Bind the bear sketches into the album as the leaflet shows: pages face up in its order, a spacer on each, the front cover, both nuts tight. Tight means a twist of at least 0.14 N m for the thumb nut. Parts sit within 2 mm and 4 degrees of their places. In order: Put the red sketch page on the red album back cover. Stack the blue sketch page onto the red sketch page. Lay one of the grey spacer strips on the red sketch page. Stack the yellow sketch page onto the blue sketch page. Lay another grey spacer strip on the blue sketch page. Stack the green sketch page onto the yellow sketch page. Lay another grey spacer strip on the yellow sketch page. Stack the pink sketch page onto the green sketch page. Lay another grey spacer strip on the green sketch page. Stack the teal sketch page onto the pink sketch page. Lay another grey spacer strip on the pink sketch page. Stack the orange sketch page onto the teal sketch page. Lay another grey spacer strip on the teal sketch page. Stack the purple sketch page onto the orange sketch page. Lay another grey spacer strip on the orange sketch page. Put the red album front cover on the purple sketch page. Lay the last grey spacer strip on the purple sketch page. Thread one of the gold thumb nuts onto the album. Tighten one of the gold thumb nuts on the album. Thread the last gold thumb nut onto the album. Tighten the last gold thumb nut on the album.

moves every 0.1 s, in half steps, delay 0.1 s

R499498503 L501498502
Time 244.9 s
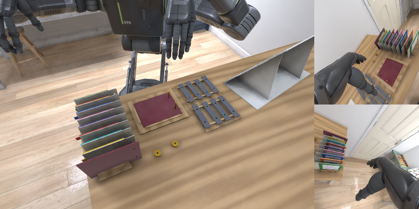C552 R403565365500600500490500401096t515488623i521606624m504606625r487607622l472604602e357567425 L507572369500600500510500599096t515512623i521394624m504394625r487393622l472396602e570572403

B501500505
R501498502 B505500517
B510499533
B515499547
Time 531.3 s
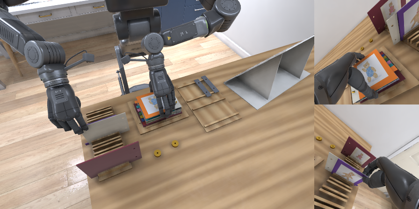C552 R438612319505599487539486409000t515541624i523555625m507555625r490540562l479539556e363550393 L496630357498600500464499593096t516516620i521388621m504382621r488392621l472397603e558571417

Rm498489494r500500497l500500498
Rl500500498
R503488501503500501500r500501497l500500498 Lt499498501i500503501m500499500r500502501
R503472498510500505500 Lt500501500i500501500m500501500r500500501
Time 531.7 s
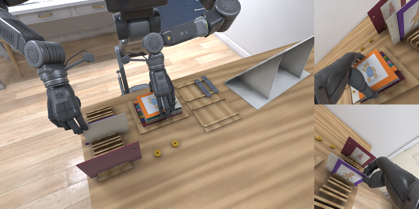C552 R438612319505599488539487409000t515541624i523555625m506555624r490540559l479540553e363549393 L496630357498600500464499593096t516516620i521388621m504382621r488391621l472397603e558571417

R503444498516500507500 Lt500501499i500499499m500499499r500499499l500499499
R504416500517500508500m500489495r499501498l500501499 Lt500501499i500498499m500498499r500499499l500498499
R503392501513500506500 L502496503t500502499i500497499m500497498r500498498l500497498
R503378501 Lt499503498i500497498m500497497r500497498l500497498
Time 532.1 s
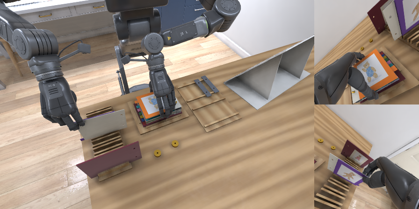C552 R438599319501600498539498408000t515540624i522555625m506554624r490542557l479540552e366543391 L496630357498600500464499593096t516518619i521386620m504380620r488390620l472395602e558571417

R500390504r500501499l500501499e503458498 L501488502t503509495i500492493m500494494r500489493l500492494
R500416504 L501474502t502508496m500496496r500491494l499488490
R501450502 L501464502t498506496i500495496m500499498r500492494l499490492
R501478502 L501464502t497503498l500494495
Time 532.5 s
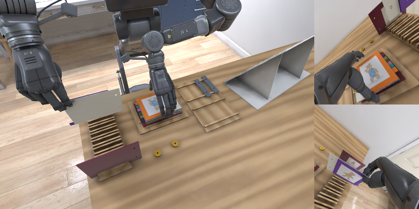C552 R438578319500600500539500408000t515540624i522555625m507554625r490543556l478542551e366536390 L496626357498600500465499593096t518527615i521378613m504375615r488380614l471385594e559569417

L501472502m500501500r500497498
Lm500501500r500499499l500499499
hold
R502496503
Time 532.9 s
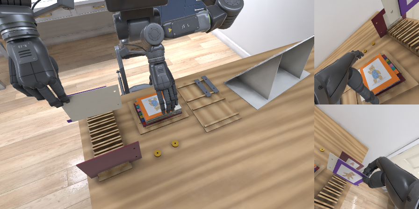C552 R438577319500600500539500408000t515540624i522555625m507554625r490543556l478542550e366536390 L496622357498600500464499593096t515529613i521377613m504377615r487377611l471381590e559568416

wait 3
Lt500498501i500502502m500501500r500501501
Lt500493504i501508506m501505503r500524507l500506506
Lt501488507i502509507m502511507r500563496l503538516
Lt500486508i502512508m502514509r502574469l507571500
